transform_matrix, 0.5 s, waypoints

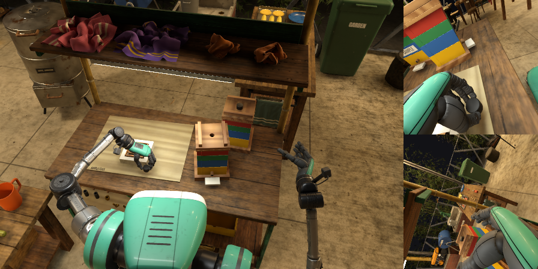R 524 -293 397, 63 77 10, 75 -56 -36, 96, tips 15 -12 123, 21 106 124, 4 106 125, -13 107 122, -28 104 102. L 506 320 64, -18 -13 -98, -35 94 -6, 24, tips 15 -27 124, 22 -66 126, 4 -65 125, -13 -59 121, -28 -61 110. Base. Camera -278 -213 1264, 65 21 -73, 30 -95 0
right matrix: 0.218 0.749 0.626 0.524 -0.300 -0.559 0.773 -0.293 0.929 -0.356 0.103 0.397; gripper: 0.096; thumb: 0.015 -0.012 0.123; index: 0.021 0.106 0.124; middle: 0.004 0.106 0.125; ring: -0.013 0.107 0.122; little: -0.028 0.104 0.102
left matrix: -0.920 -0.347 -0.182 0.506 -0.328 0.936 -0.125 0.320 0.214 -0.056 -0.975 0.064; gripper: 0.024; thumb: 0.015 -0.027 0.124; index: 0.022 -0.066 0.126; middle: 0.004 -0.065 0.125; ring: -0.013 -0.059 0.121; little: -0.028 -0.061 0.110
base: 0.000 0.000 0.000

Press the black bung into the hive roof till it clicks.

left matrix: -0.920 -0.347 -0.183 0.506 -0.328 0.936 -0.125 0.319 0.214 -0.055 -0.975 0.088; gripper: 0.009; thumb: 0.017 -0.049 0.117; index: 0.020 -0.052 0.122; middle: 0.005 -0.058 0.123; ring: -0.013 -0.060 0.121
